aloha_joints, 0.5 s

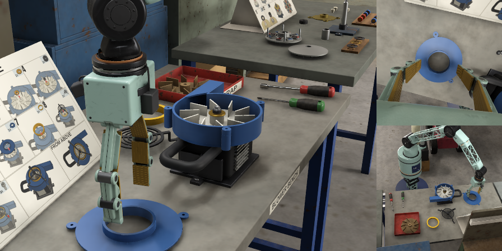R joints -14 51 83 0 48 33, 902 219 78, -2 0 -100, -32 -95 1, 123. Torso joints 104. Base. Camera 817 1106 603, -3 -92 -40, -100 3 0
[-0.246, 0.888, 1.441, 0.001, 0.830, 0.568, 0.70, 0.104, 0.000, 0.000, 0.000]

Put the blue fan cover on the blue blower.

[-0.246, 0.883, 1.459, 0.005, 0.799, 0.556, 0.70, 0.104, 0.000, 0.000, 0.000]
